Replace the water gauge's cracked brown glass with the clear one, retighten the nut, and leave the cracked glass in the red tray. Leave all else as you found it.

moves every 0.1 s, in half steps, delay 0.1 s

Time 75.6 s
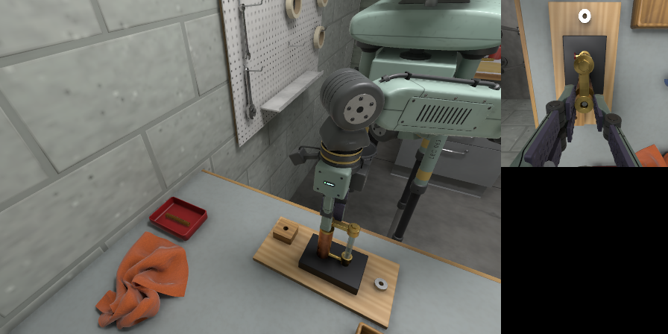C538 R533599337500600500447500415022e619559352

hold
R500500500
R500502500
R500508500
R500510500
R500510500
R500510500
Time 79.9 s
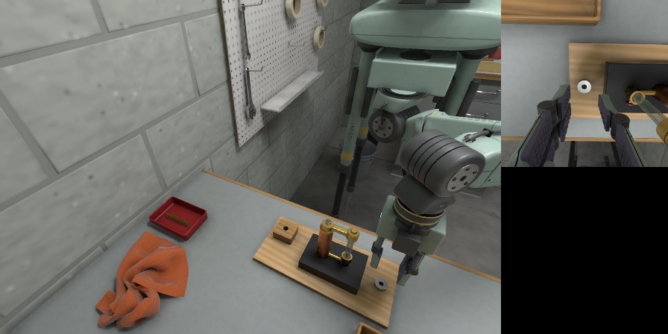C538 R559617320500600500415500552037e642576352

R500500500500500500500
hold
R500502500
R500516500
R500534500
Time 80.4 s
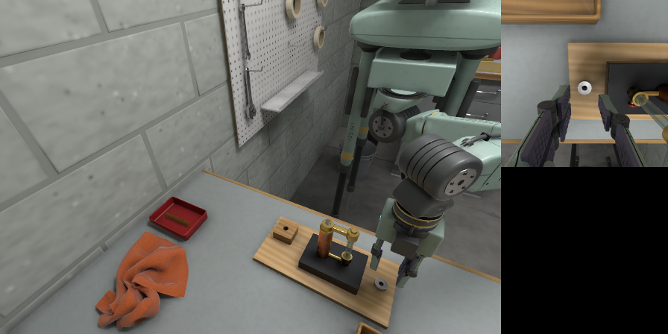C538 R560618320500600500415500552037e642577352

R500550500
R500558500
R498552501e506520498
R500536500
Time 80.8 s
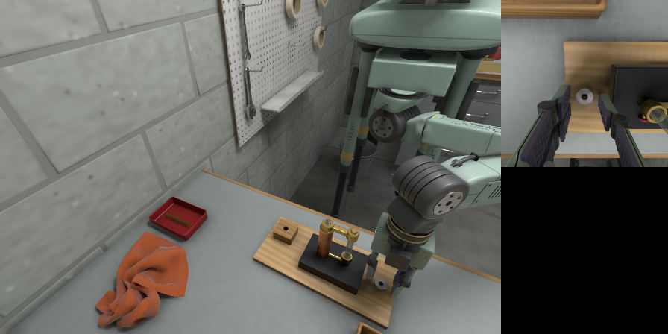C538 R559628320500600500415500552037e643582351

R501518502
hold
hold
hold
R500500500500500500482
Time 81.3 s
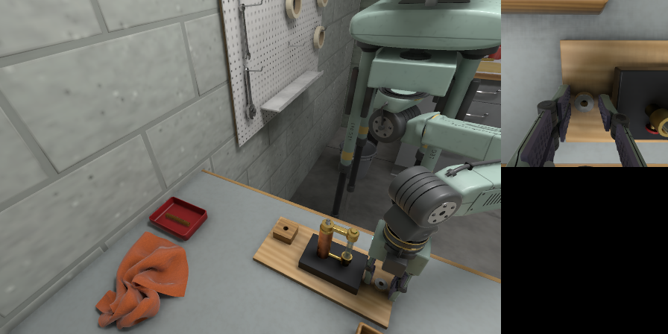C538 R560632320500600500415500552037e644584351

hold
hold
hold
hold
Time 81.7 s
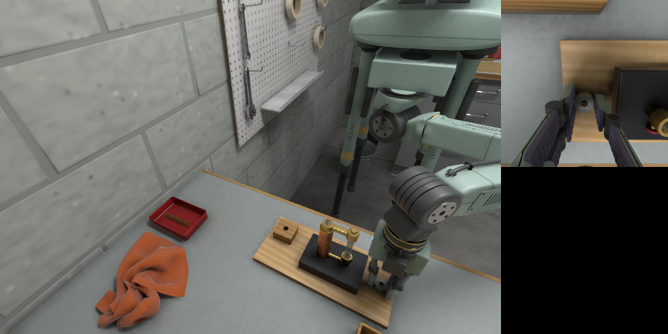C538 R560632320500600500415500552024e644584351

hold
R500500500500500500495
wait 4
R499472498
R499440498499498498500
R500406500499484498500e486446508
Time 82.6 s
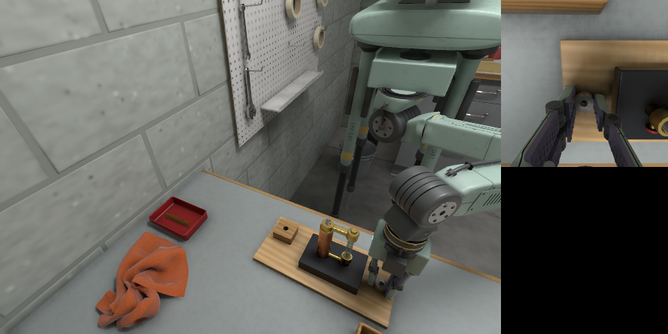C538 R560631320500600500415500552023e643583351

R501392502500466500500e484436512
R500378500500446500500e481426518
R498380501500432500500e478424520
R491396505500426500500e475426523
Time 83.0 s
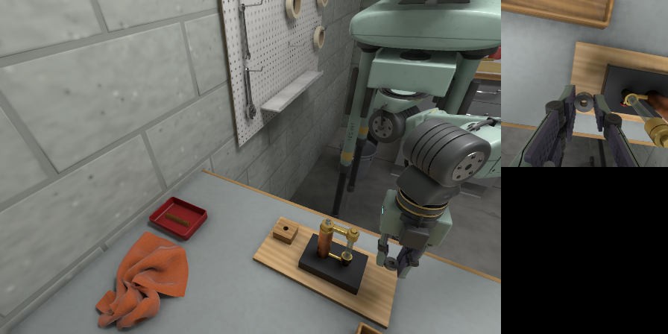C538 R560609320500600500405500532023e640571353

R480420513500424500500e472436520
R457456526500418500500e465456510
R436484538500410500500e456478497
R421500548500400500500e449474497
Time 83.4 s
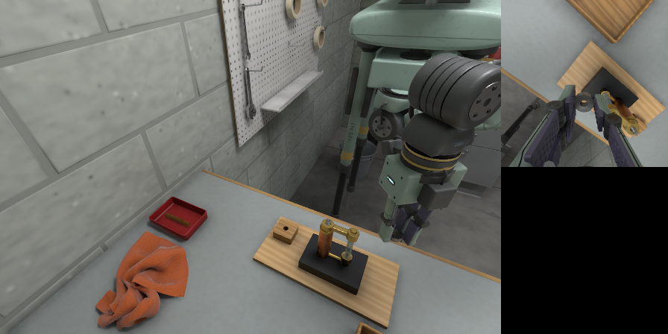C538 R555592323500600500402500479023e634558357

R413502551500394500500e443472499
R423502548498406501500e446496487
R434504542500418503500e451514480
R457512526501446502500e470512485
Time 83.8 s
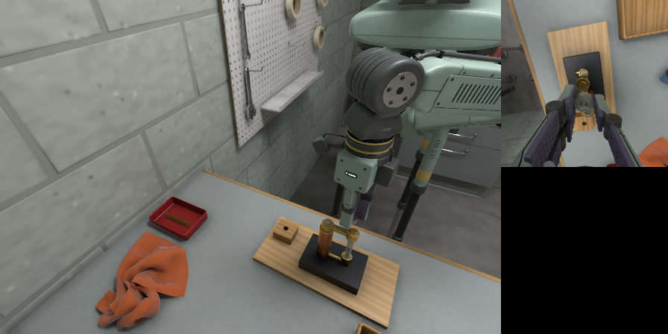C538 R541592332501600500433500425023e623554356

R476520514501470502500
R491516505500488500500
R498508501
hold
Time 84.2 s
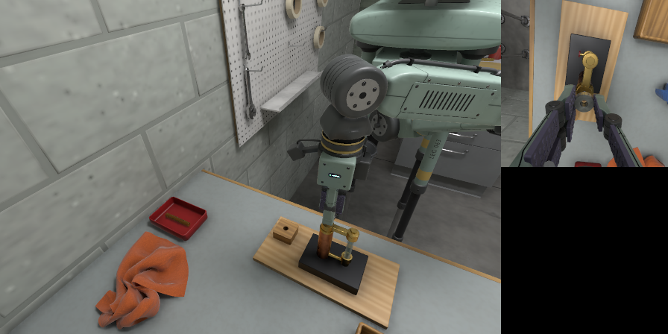C538 R533595337500600500462500407023e619555354

hold
R500502500500494500500
R499504498500482500500
R499506498500476500500
R500508500
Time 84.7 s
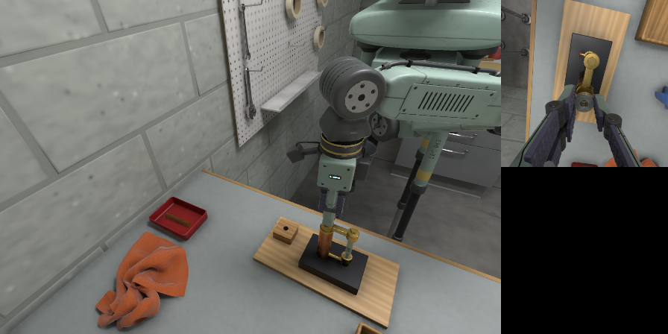C538 R532595337500600500467500406023e618555354

R500508500
R500510500
R500508500
R500508500
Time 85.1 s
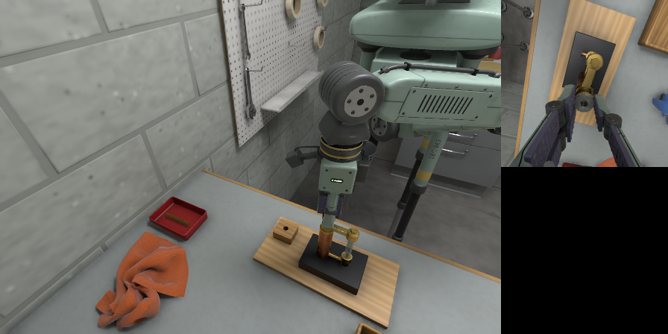C538 R532597337500600500474500404023e619555354

R500506500
hold
hold
R500502500500548500500e501516492
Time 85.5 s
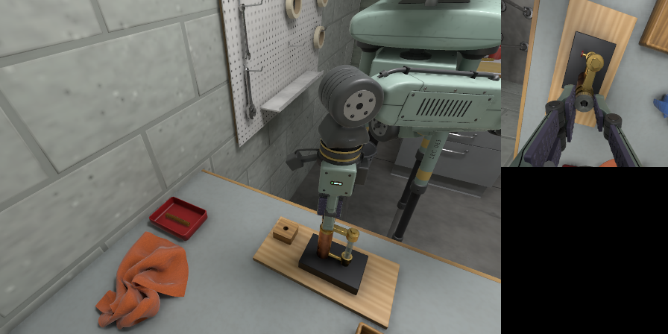C538 R532598337500600500474500404023e619556353

R501502502500596500500
R501502502500620500500e497544477
R503502500500624500500
R502502499500622500500e492540481
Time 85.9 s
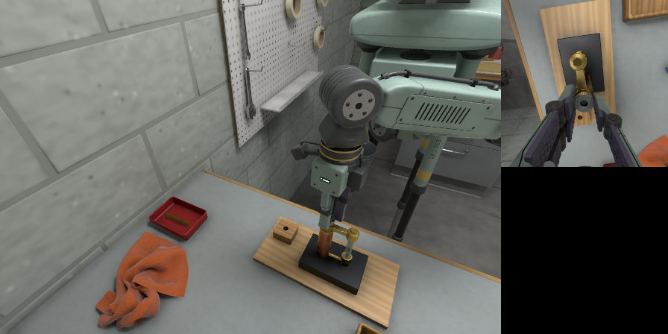C538 R532598337500600499428500430023e618561351

R502502499502622499500
R502502499500624500500e497518492
R502502499500626500500e500508497
R502502499500624500500e500500500
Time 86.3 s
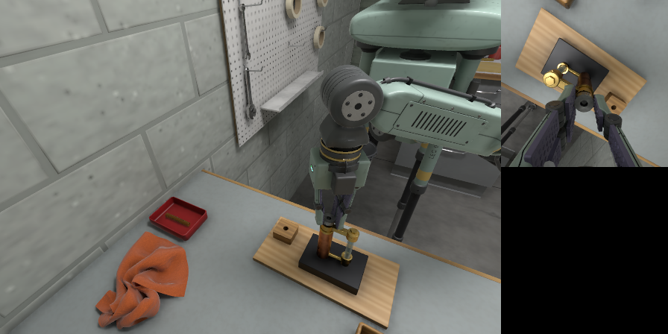C538 R532598337500600500400500509023e617568347

R502502499500624500500e499502498
R500502500500624500500e500500500
R500502500500620500500e500500500
R500502500500622500500e500498500
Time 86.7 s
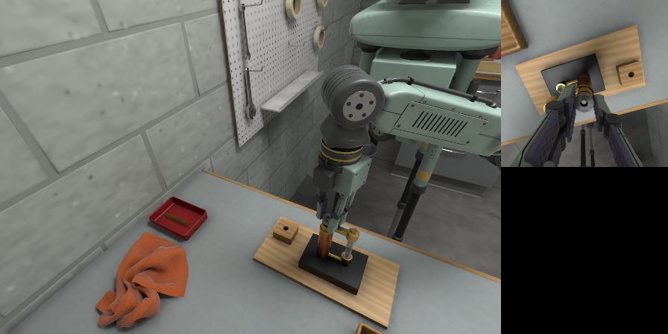C538 R533598337500600500443500582023e617568347

R499502498500624500500e500498500
R499502498500624500500e498506497
R499502498500624500500e500502500
R500502500500624500500e500502500
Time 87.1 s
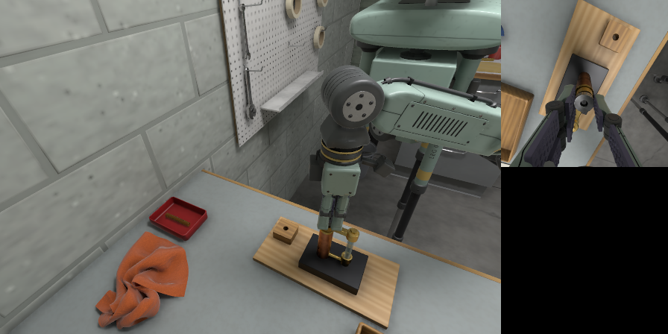C538 R533598337500600500525500597023e617568347

R500502500498624501500e502494503
R500502500500624500500e499504498
R500502500500624500500e501496502
R498502501500624500500e498506497
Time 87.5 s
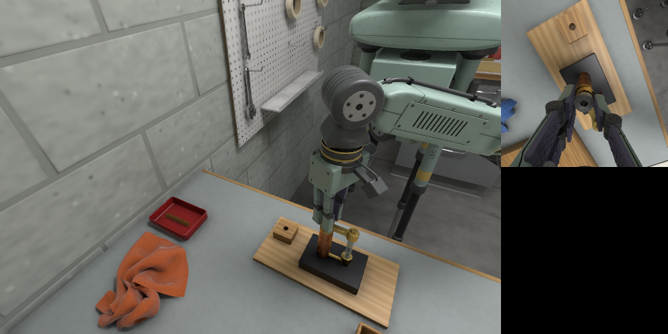C538 R533598337500600500590500543023e617568347

R498502501500624500500e500498500
R498500501500624500500e499506498
R500500500500624500500e502496503
R500500500500622500500e499504498
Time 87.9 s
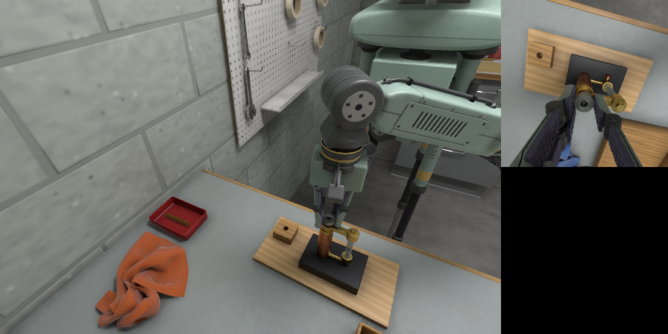C538 R533598336500600500591500459023e617568347

R500500500500616500500e495512494
R500500500500574500500
R501500502500530500500
hold
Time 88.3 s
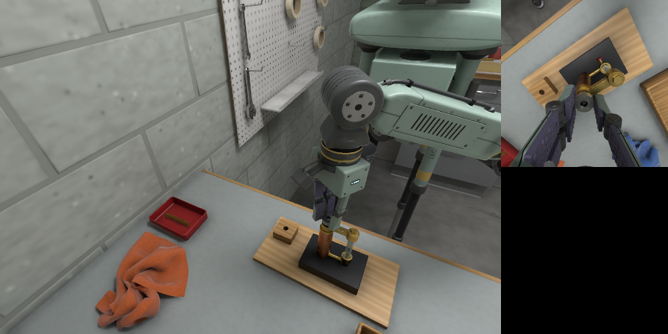C538 R533598336500600500542500409023e616571346

hold
R501500502500496500510
R501500502500484500508
R500500500500446500500e506482508
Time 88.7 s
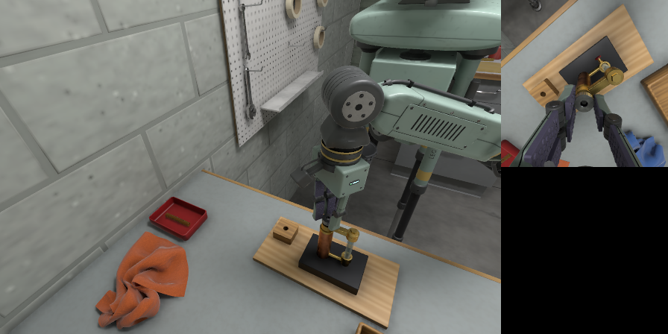C538 R533598336500600500538500407024e616571346

R500500500500406500500
R500500500500382500500e508462517
R500500500500378500500e511458520
R500500500500378500500
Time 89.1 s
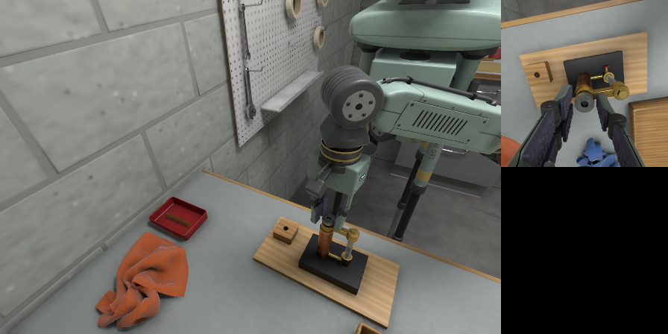C538 R533599337500600500581500442031e618566348

R500500500501380502500
R500500500501380502500e505484509
R500498500500376500500e500494503
R500498500500378500500
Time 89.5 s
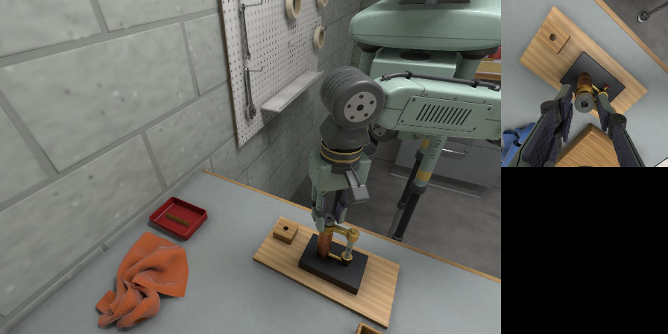C538 R533599337500600500597500524031e619560351

R500500500500376500500e498506497
R500500500500380500500
R500502500500378500500e499504498
R500500500500376500500
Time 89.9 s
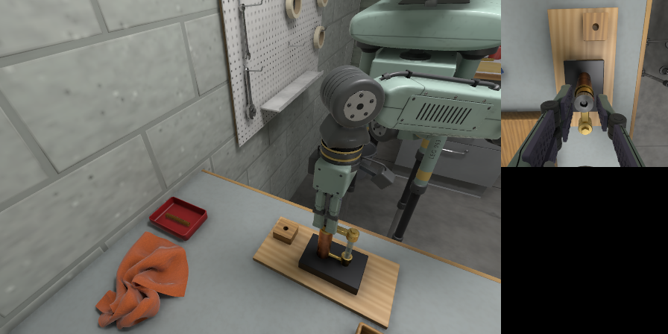C538 R533598337500600500546500589031e619560351

R500500500500376500500e500504497
R500498500500378500500e499506496
R500500500501378502500e499506496
R500500500500380500500e501498502
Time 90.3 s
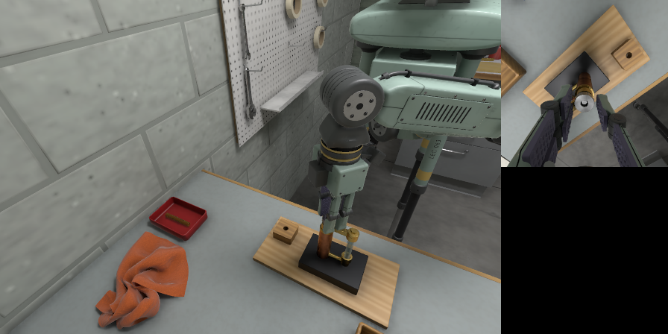C538 R533598337500600500461500592031e619560351

R500500500500380500500e500496503
R500500500500380500500e499504498
R500500500500378500500
R500500500500378500500e500504497
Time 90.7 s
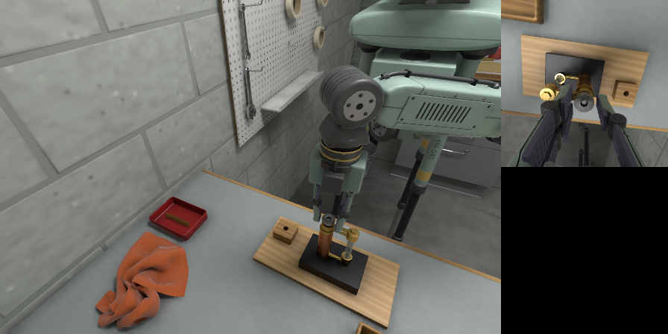C538 R533598337500600500405500531031e619560351

R500498500500376500500
R500500500501380502500e500504497
R502500499500378500500
R500502500500380500500e500502500
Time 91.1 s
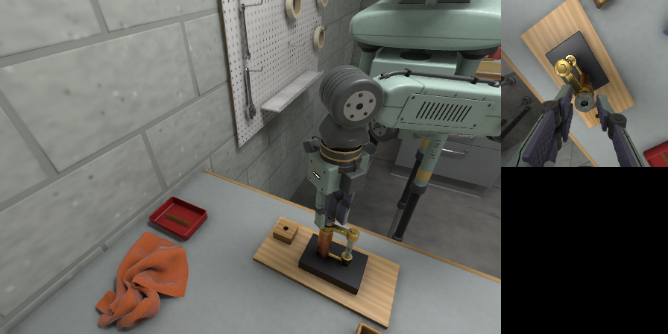C538 R533598337500600500415500447031e619559352

R500500500500386500500
R498500501500424500500
R500498500500470500500
hold
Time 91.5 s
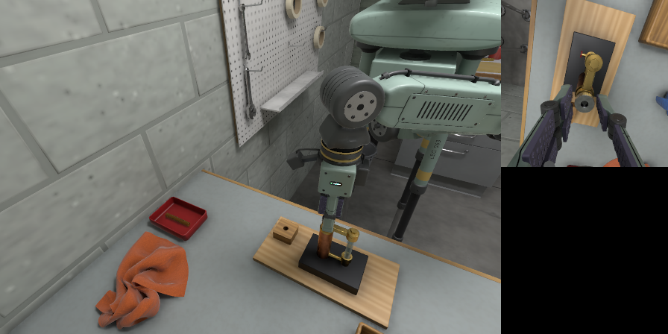C538 R533598337500600500472500404031e619558353

hold
R500500500500500500487
R500500500
hold
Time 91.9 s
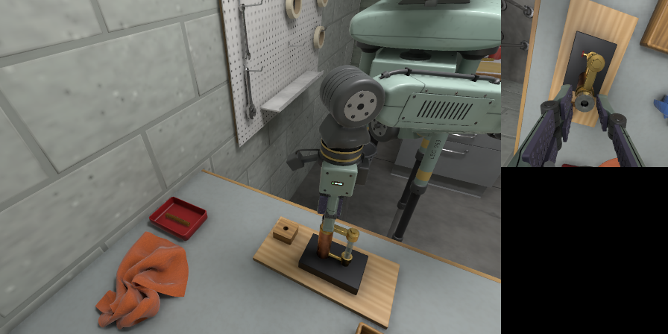C538 R533598337500600500475500403030e619557353

hold
hold
hold
R500500500500508500500
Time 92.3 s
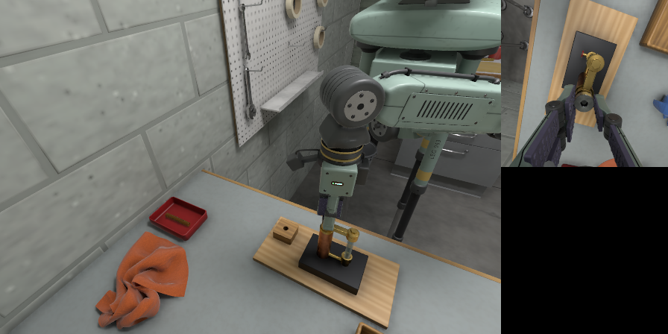C538 R533598337500600500475500403023e619557353

R500500500500548500500
R500500500500594500500
R500500500500620500500e493544478
R501500502500622500500
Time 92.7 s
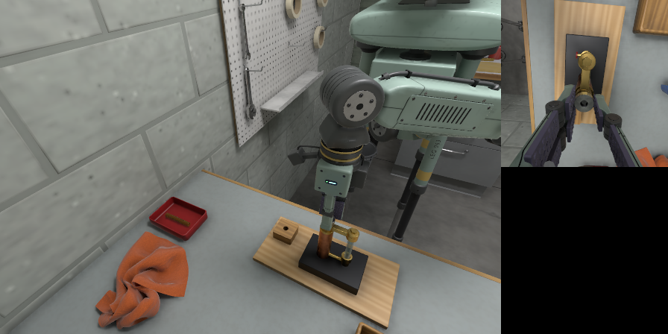C538 R532598337500600500445500416023e618561351

R500500500500622500500e491538482
R500500500500622500500e495518491
R502500499500622500500e500506497
R502500499500622500500e501496502
